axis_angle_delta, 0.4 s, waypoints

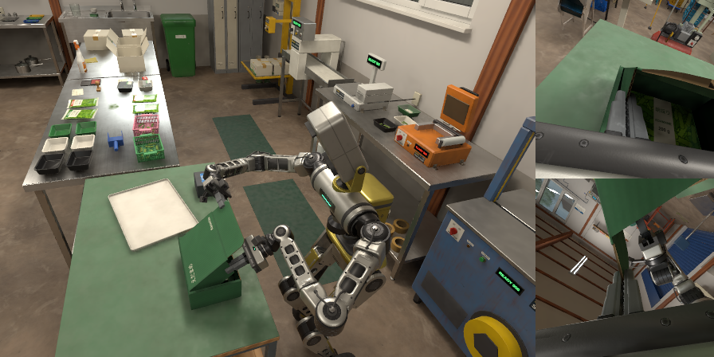R 478 -102 1085, 0 100 -1, -63 -1 -77, 2. L 508 111 999, 90 3 -44, 8 -99 9, 2. Base. Camera 664 817 1880, -29 -76 -58, -94 33 5

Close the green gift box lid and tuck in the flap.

right position: 0.1 -0.1 0.2; rotation: 0.63 -0.58 -0.53 1.4; gripper: 0.0
left position: 0.0 0.0 -0.3; rotation: 0.28 0.88 -0.39 0.5; gripper: 2.2
